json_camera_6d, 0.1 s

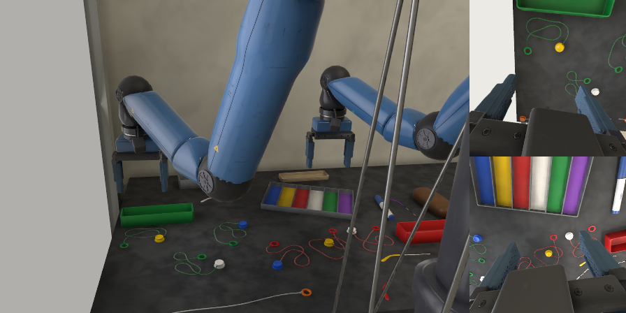R 256 15 1125, 0 94 35, 100 -2 5, 94. L -220 69 979, 0 94 35, 100 -2 5, 94. Base. Camera 582, 0 -94 -35
{"right": {"position": [0.256, 0.015, 1.125], "rotation": [-0.056, -0.352, 0.934, 0.998, -0.018, 0.053], "gripper": 0.094}, "left": {"position": [-0.220, 0.069, 0.979], "rotation": [-0.056, -0.352, 0.934, 0.998, -0.018, 0.053], "gripper": 0.094}, "base": [0.000, 0.000, 0.000]}

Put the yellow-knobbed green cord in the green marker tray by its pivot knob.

{"right": {"position": [0.255, 0.016, 1.127], "rotation": [-0.056, -0.351, 0.935, 0.998, -0.019, 0.052], "gripper": 0.094}, "left": {"position": [-0.221, 0.070, 0.981], "rotation": [-0.056, -0.351, 0.935, 0.998, -0.019, 0.053], "gripper": 0.094}, "base": [0.000, 0.000, 0.000]}
